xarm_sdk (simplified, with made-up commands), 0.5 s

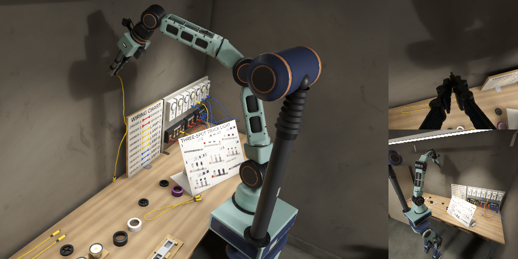R 608 212 648, 61 14 -78, 22 -98 0, 10. Base. Camera -352 870 1036, 55 -68 -48, -74 -67 10
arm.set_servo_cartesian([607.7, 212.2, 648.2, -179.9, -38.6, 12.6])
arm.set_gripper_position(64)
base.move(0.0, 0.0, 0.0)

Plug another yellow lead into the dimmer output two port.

arm.set_servo_cartesian([607.6, 212.2, 648.3, -179.9, -38.6, 12.6])
arm.set_gripper_position(0)
base.move(0.0, -0.2, 0.0)
